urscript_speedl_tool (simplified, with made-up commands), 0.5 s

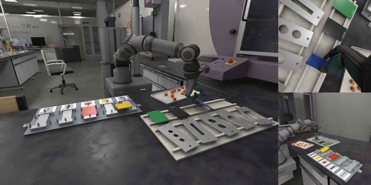R 276 260 596, 74 67 2, -67 74 2, 9, tips 13 24 104, 13 55 105, 6 37 61. Base. Camera 1112, 0 35 94, 100 1 0

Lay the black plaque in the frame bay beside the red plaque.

speedl(in_tool([0.011, 0.033, 0.008, 0.00, 0.00, 0.00]), a=5)
rq_move(225)
set_thumb([0.000, 0.000, 0.000])
set_index([0.000, 0.000, 0.000])
set_middle([0.000, 0.000, 0.004])
set_base([0.000, 0.000, 0.000])
